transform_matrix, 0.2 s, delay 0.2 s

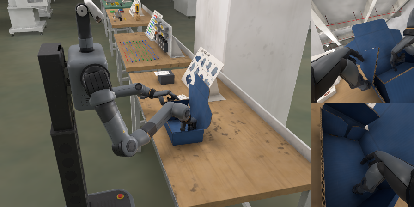R 534 -66 18, 1 0 -100, 74 67 1, 50, tips 17 1 124, 28 92 125, 6 44 75, -13 40 67. L 515 134 95, 53 -50 -68, -74 13 -66, 46, tips 16 -3 124, 27 -89 125, 6 -44 75, -13 -40 67. Base. Camera 44 -1319 907, 21 86 -46, 97 -24 -1
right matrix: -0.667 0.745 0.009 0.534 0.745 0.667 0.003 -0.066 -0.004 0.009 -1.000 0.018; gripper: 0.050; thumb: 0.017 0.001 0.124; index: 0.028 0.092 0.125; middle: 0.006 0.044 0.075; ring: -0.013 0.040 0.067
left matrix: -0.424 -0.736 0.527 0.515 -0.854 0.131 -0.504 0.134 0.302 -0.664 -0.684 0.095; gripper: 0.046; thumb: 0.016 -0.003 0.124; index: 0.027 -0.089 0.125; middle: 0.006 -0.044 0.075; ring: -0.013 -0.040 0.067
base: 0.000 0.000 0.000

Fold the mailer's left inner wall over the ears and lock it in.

right matrix: -0.666 0.746 0.023 0.533 0.746 0.665 0.022 -0.066 0.001 0.032 -0.999 0.005; gripper: 0.036; thumb: 0.020 0.010 0.124; index: 0.028 0.091 0.124; ring: -0.014 0.040 0.067
left matrix: -0.527 -0.710 0.468 0.516 -0.817 0.270 -0.510 0.121 0.235 -0.651 -0.722 0.096; gripper: 0.049; thumb: 0.017 -0.003 0.124; index: 0.027 -0.090 0.125
